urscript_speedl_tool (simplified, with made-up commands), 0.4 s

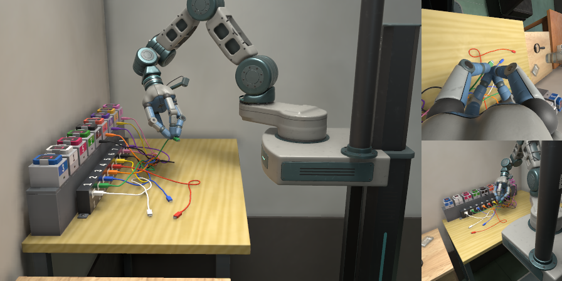R -119 331 1264, 34 73 -59, -82 -8 -57, 9, tips 0 -17 158, 8 0 157, 0 11 158, -8 0 157. Base. Camera 479, 0 27 96, 100 0 0

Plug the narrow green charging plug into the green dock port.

speedl(in_tool([0.011, 0.069, -0.002, -0.47, -0.05, 0.55]), a=5)
rq_move(255)
set_thumb([0.000, 0.000, 0.000])
set_index([-0.002, 0.000, -0.002])
set_middle([0.000, -0.002, -0.003])
set_ring([0.000, 0.000, 0.000])
set_base([0.000, 0.000, 0.000])
